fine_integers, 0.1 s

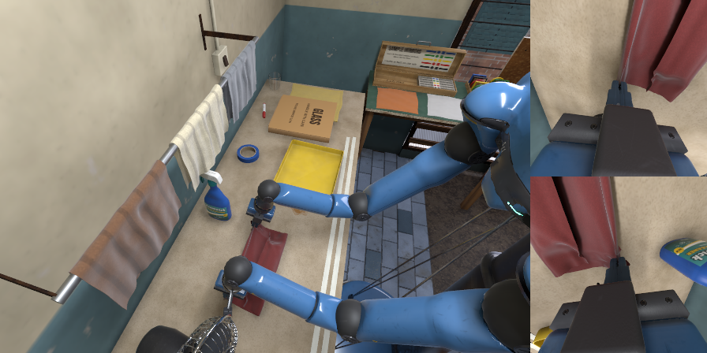R 646 -112 904, 24 0 -97, 97 1 24, 3. L 657 171 905, 24 -1 -97, -97 3 -24, 3. Base. Camera 449 448 1845, 18 -64 -75, -97 -26 -1
64585,-11216,90355,20838,20978,2490,278,65695,17080,90468,-20660,21250,-2599,267,0,0,0

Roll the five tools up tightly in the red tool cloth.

63934,-11274,91005,20707,20670,2807,566,64954,17117,91125,-20435,21032,-2927,539,21,-10,0
